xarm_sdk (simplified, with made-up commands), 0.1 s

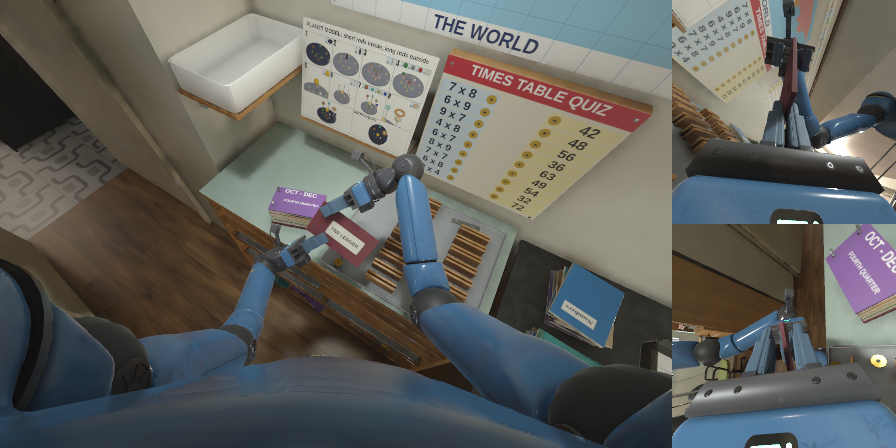R 514 61 254, -20 82 -53, 76 -21 -61, 28. L 463 70 188, 22 -80 55, -76 21 61, 8. Base. Camera 99 6 857, 52 4 -85, 8 -100 0
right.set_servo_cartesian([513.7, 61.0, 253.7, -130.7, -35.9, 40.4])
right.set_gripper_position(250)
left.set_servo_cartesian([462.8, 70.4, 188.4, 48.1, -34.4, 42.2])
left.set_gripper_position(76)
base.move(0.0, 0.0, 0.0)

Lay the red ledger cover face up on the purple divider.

right.set_servo_cartesian([521.0, 35.8, 261.6, -131.8, -35.9, 40.3])
left.set_servo_cartesian([463.3, 80.9, 181.9, 48.9, -33.6, 42.5])
left.set_gripper_position(4)
base.move(-0.2, 0.0, 0.0)
